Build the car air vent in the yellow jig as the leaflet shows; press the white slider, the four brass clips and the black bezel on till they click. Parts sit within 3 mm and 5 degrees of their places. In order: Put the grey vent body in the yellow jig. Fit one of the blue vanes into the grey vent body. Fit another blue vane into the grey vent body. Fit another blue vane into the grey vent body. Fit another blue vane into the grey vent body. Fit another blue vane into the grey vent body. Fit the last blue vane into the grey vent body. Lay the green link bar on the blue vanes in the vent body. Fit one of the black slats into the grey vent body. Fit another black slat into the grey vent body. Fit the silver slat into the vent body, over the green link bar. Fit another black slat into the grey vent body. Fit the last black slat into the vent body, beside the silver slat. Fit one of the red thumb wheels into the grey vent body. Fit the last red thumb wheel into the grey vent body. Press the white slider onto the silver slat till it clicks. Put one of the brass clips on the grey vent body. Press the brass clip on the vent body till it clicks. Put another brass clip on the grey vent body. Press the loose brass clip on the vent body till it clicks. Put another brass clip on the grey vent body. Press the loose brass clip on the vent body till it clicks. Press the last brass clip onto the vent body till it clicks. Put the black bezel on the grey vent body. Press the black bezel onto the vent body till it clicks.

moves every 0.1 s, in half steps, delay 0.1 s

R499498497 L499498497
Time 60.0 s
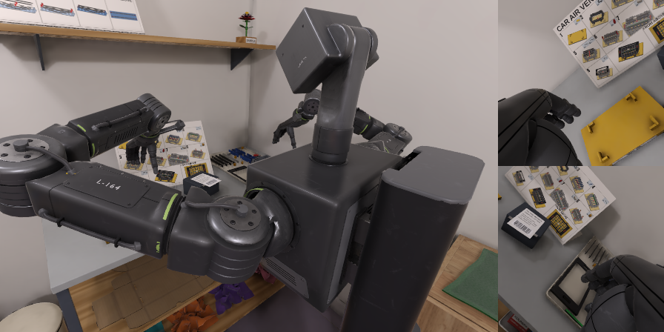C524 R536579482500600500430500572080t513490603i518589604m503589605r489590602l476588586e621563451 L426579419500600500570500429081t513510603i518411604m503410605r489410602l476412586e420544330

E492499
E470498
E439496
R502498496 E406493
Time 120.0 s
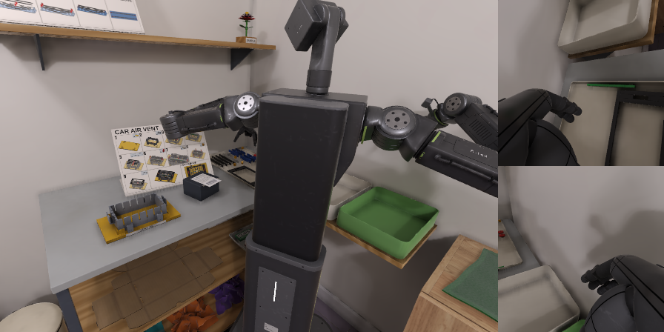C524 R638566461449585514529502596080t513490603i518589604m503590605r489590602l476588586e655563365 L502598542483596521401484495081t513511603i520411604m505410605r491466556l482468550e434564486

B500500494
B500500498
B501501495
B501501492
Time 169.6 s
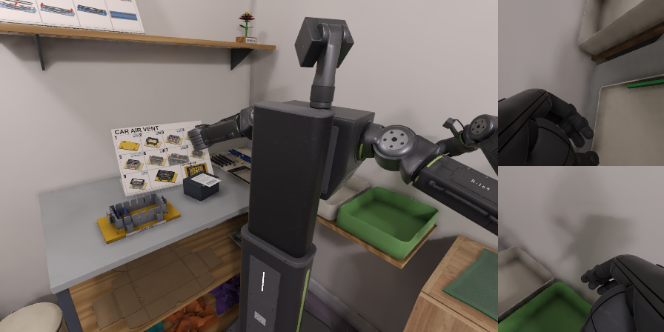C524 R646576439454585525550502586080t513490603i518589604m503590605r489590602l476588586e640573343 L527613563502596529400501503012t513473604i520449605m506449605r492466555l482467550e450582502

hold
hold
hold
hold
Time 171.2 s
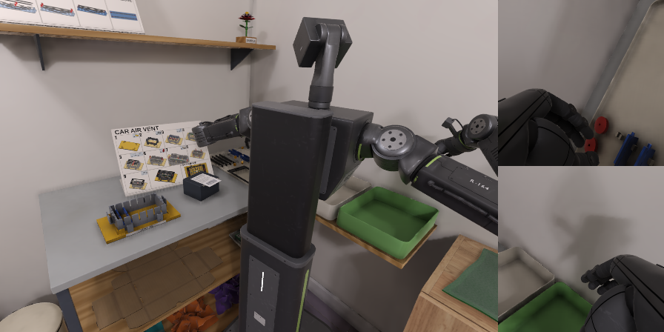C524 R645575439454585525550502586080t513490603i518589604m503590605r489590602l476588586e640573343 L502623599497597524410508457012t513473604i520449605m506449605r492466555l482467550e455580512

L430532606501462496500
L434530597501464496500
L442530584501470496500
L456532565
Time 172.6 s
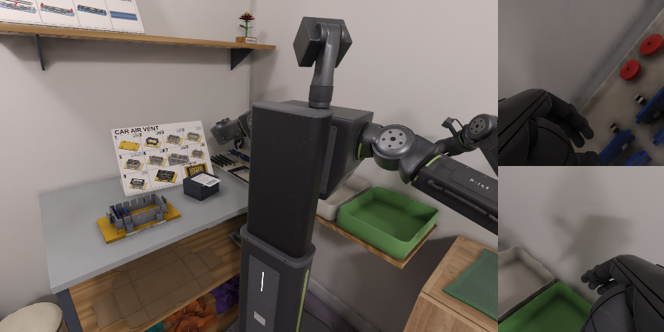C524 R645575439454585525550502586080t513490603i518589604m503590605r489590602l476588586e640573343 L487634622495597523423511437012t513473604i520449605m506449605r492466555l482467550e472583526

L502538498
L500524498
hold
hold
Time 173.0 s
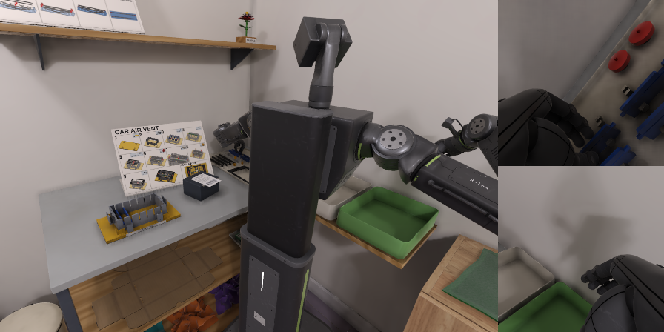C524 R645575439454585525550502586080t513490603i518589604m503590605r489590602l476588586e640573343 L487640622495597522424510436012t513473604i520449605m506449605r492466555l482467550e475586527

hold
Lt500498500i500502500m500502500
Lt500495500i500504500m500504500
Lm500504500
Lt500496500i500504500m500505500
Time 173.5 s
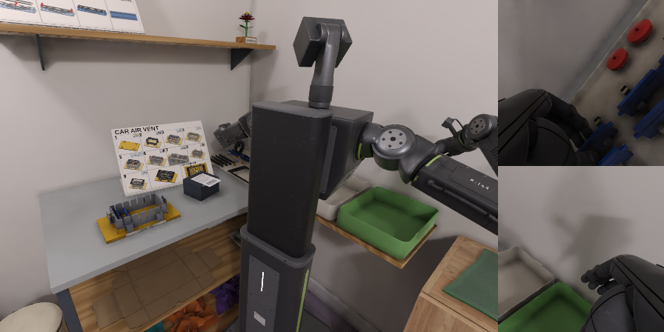C524 R645575439454585525550502586080t513490603i518589604m503590605r489590602l476588586e640573343 L487641622495597522424510436009t513471604i520450605m506450605r492466555l482467550e475586527

Lt500496500i500504500m500505500
Lt500496500i500504500m500505500
Lt500501500i500505500m500499500
Lt500496499i499501500m499502499
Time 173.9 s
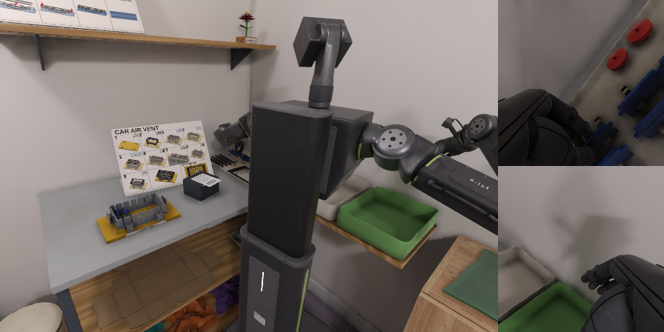C524 R645575439454585525550502586080t513490603i518589604m503590605r489590602l476588586e640573343 L487641622495597522424511436001t513468605i521454606m506455606r492466555l482467550e475586527

Lt501491496i498502498m499504497r500500498l500500498
Lt501488496i498502498l501500498
Li499504498m500505498r500500497
Lt501491497l501499498
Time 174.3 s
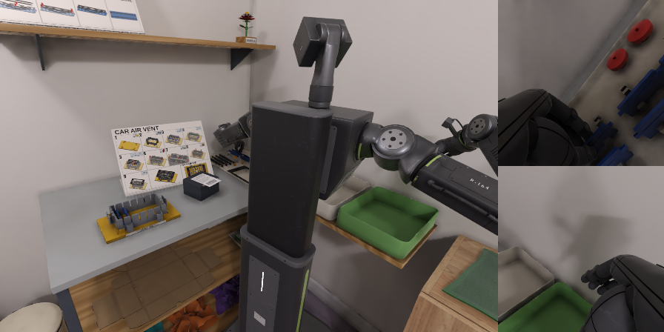C524 R645575439454585525550502586080t513490603i518589604m503590605r489590602l476588586e640573343 L487641622494597522424510436000t513467604i519454605m505455605r492466554l482467549e475586527

Lr500500498
L500488498t501493498i499504499r500500498l500500498
L500472498t500495498i499503499m499504498r500500498l500500498
L498456498t500495499m499503499r500499498
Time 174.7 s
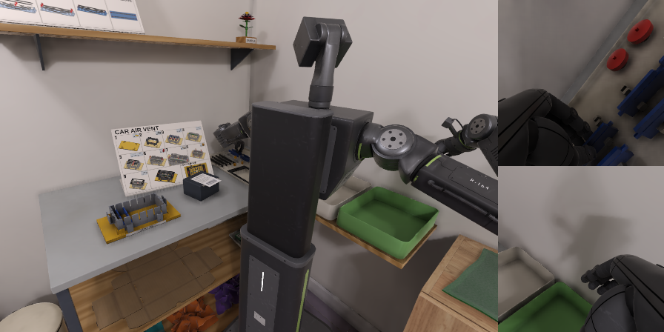C524 R645575439454585525550502586080t513490603i518589604m503590605r489590602l476588586e640573343 L487640622494597522424510436000t513467604i520454605m506455605r492466552l483466547e475586527

L498450498t500496499i500502499
L498458498m500502499r500499500
L500474498i500501500l500500501
Lt500496499r500500502
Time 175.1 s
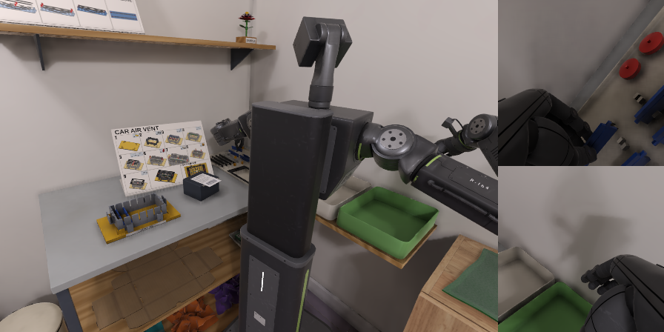C524 R645575439454585525550502586080t513490603i518589604m503590605r489590602l476588586e640573343 L487633622494597523424510436001t512468605i520455605m505455606r492466550l482466545e471583526

Ll500500502
hold
hold
L507480485t500497499r500500501
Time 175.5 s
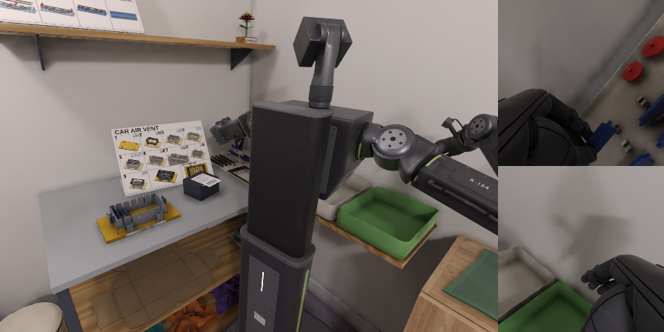C524 R645575439454585525550502586080t513490603i518589604m503590605r489590602l476588586e640573343 L487632622494597522424510436001t512468605i520454606m505455605r492466552l482466547e471583526

L518464469502502500500
L538456442502514500500
L555460419502526498500
L571468402503538496500m500501500l500500501
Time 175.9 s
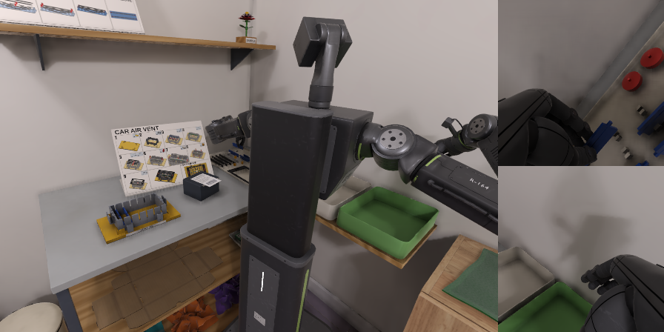C524 R645575439454585525550502586080t513490603i518589604m503590605r489590602l476588586e640573343 L490628618494597523423511437001t512468605i520454606m505455605r492466553l482466547e465580522

L577472391505544497500
L576474387505546497500e459512443
L574474384504546499500
L574474386504548499500
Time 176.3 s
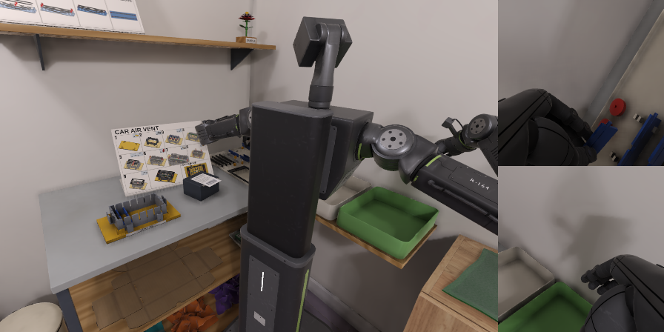C524 R645575439454585525550502586080t513490603i518589604m503590605r489590602l476588586e640573343 L502623602501596527411513457001t512468605i520454606m505454606r492466553l482466548e456580512

L576474387504548499500
L576476387505548497500
L575476389505548497500e490514469
L573476392505546497500
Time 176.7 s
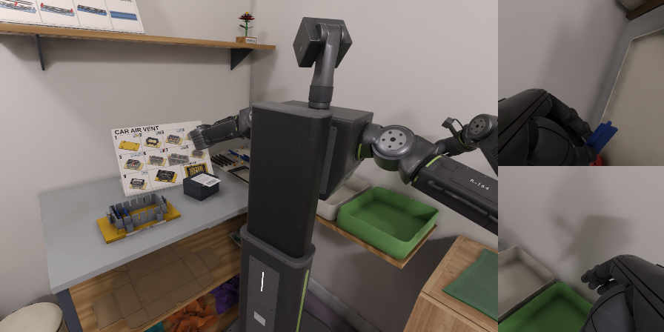C524 R645575439454585525550502586080t513490603i518589604m503590605r489590602l476588586e640573343 L517618580510595529402514486001t512468605i520454606m505454606r492466553l482466548e452584503

L567478399504542499500
L553482419502534498500
L538486442500524498500
L523492468500514498500
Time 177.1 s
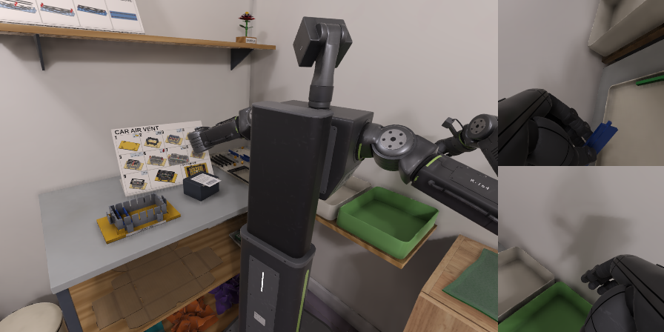C524 R645575439454585525550502586080t513490603i518589604m503590605r489590602l476588586e640573343 L527615566516594529401514507001t512468605i520454606m505454606r492466553l482466548e451585501

hold
L503498495
L500500498498502500500m500503498
L498500498
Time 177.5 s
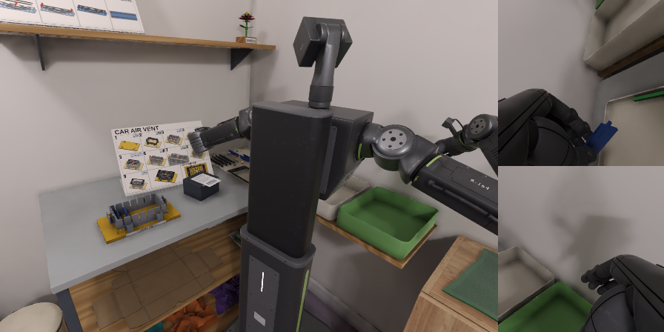C524 R645575439454585525550502586080t513490603i518589604m503590605r489590602l476588586e640573343 L530614562518594528402515513001t512468605i520454606m505454606r492466553l482466548e451585501

hold
hold
B498501503
Lm500501500 B492502511
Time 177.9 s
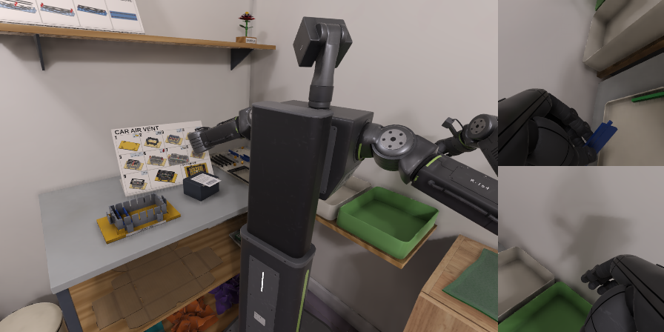C524 R645575439454585525550502586080t513490603i518589604m503590605r489590602l476588586e640573343 L530614562518594527402515513001t512468605i520454606m505455605r492466553l482466548e450585501

B484503522
B476505534
B468507545
B461509554
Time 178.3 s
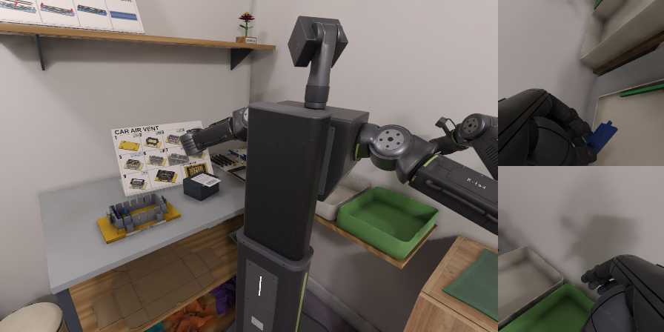C524 R639576442452585522545502589080t513490603i518589604m503590605r489590602l476588586e639573345 L517615557516594528401515507001t512468605i520454606m506455606r492466553l482466548e441585491

B456509562
B451509569
B447510574
L502496496 B446510576
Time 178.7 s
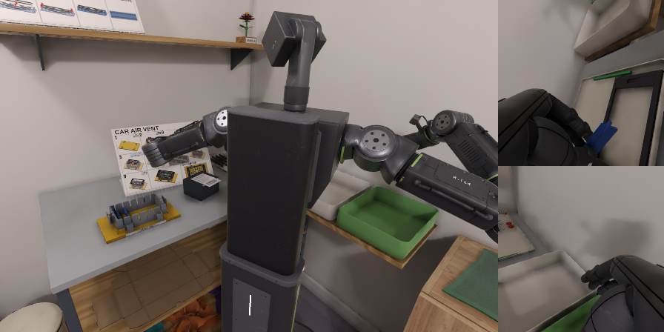C524 R618575447449585513527502596080t513490603i518589604m503590605r489590602l476588586e637573352 L477615538511594531402515489001t512468605i520454606m506455606r492466553l482466548e415585459

B445510577
B446510576
B448510573
B452509568
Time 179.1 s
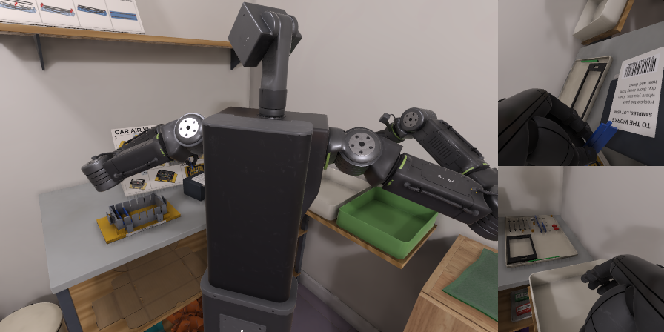C524 R592575448448585501504502600080t513490603i518589604m503590605r489590602l476588586e632573360 L433614503504594533407515466001t512468605i520454606m506455606r492466553l482466548e391585413

B457509561
B463508553
B469506543
B477505532
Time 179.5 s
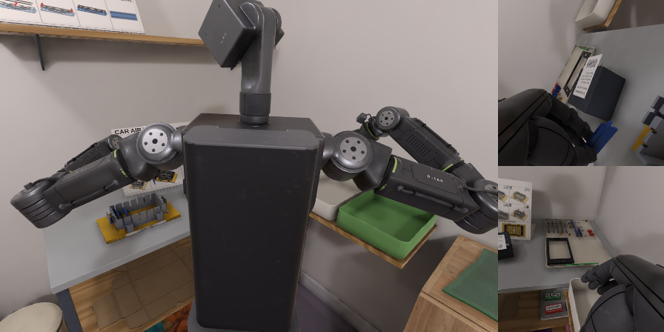C524 R571575444449585491485502599080t513490603i518589604m503590605r489590602l476588586e627573366 L404614468497594533415515450001t512468605i520454606m506455606r492466553l482466548e381585372

B485504521
hold
hold
hold
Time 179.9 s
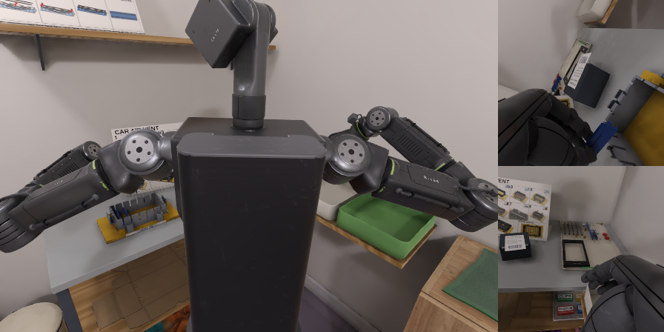C524 R563575441449585488479502598080t513490603i518589604m503590605r489590602l476588586e625573367 L396614454495594533419516444001t512468605i520454606m506455606r492466553l482466548e379585357

hold
hold
hold
L502508476494498505500
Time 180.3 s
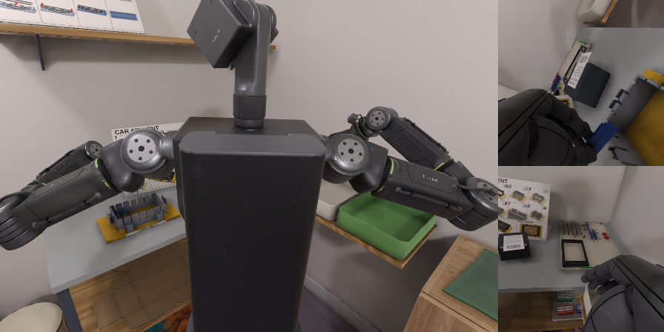C524 R564575442449585487479502598080t513490603i518589604m503590605r489590602l476588586e625573367 L396614455495594533419515444001t512468605i520454606m506455606r492466553l482466548e379585357

L506520454486496508500
L508530432479494513500
L509536421476494515500
L507538428481496511500
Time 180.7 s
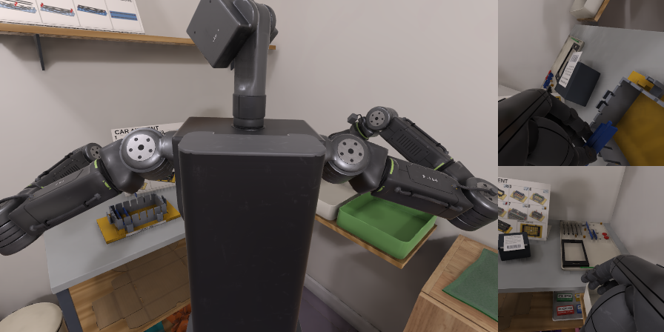C524 R564575442449585487479502598080t513490603i518589604m503590605r489590602l476588586e625573367 L397617449491596527419509442001t512468605i520454606m506455606r492466553l482466548e380585353

L505538442
L502526466
hold
L501504494
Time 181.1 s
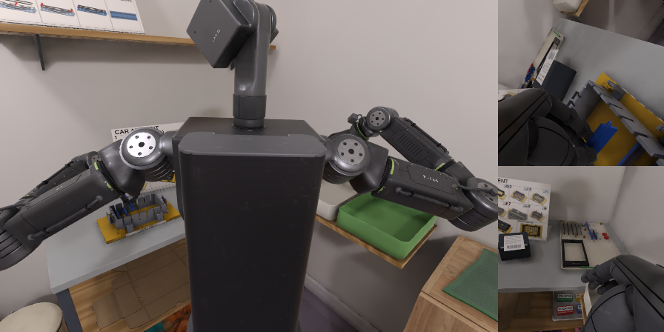C524 R564575442449585487479502598080t513490603i518589604m503590605r489590602l476588586e625573367 L398623439486597519420500440001t512468605i520454606m506455606r492466553l482466548e384587345

hold
hold
hold
L501502502504496502500
L504506502506494505500
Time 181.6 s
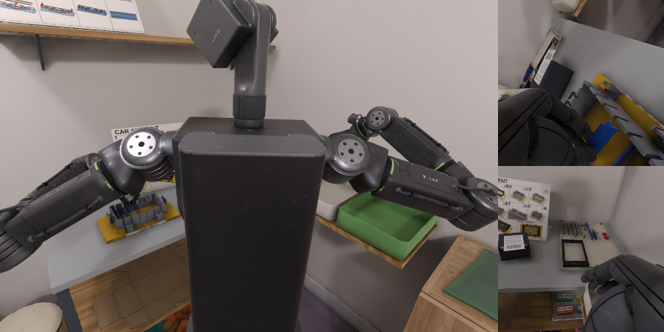C524 R564575442449585487479502598080t513490603i518589604m503590605r489590602l476588586e625573367 L398624438486597518420500440001t512468605i520454606m506455606r492466553l482466548e384587345

L507508502
L507512502504496502500
L509518506
L511524509
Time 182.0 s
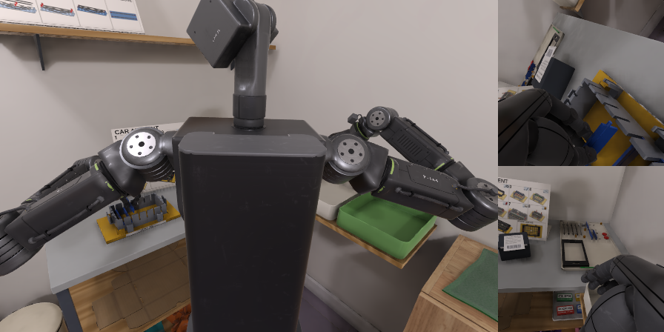C524 R564575442449585487479502598080t513490603i518589604m503590605r489590602l476588586e625573367 L398625439483596521422500438001t512468605i520454606m506455606r492466553l482466548e385588344

L513524511
L511520509
L509514506
L505510504
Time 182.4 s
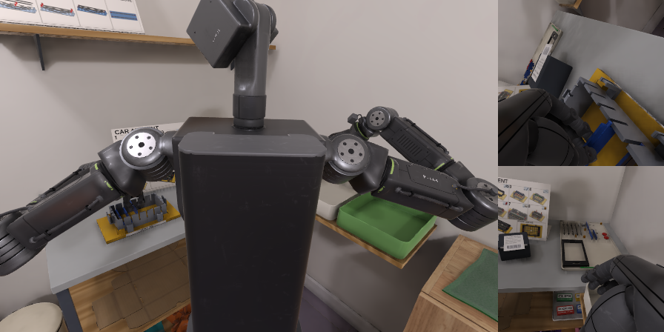C524 R564575442449585487479502598080t513490603i518589604m503590605r489590602l476588586e625573367 L400629440483596521422500437001t512468605i520454606m506455606r492466553l482466548e385589345

L503512500
L499514498
hold
hold
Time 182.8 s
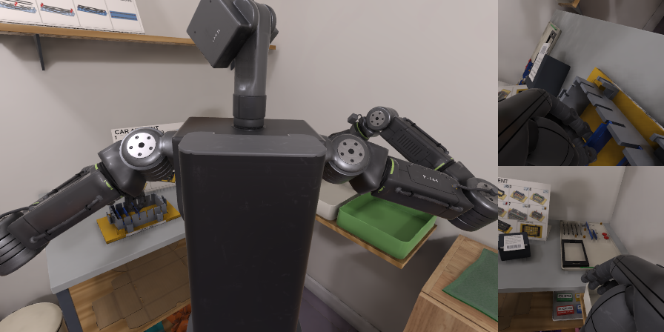C524 R564575442449585487479502598080t513490603i518589604m503590605r489590602l476588586e625573367 L401632441483596521422500437001t512468605i520454606m506455606r492466553l482466548e385590345

hold
hold
L500508500
L500516500
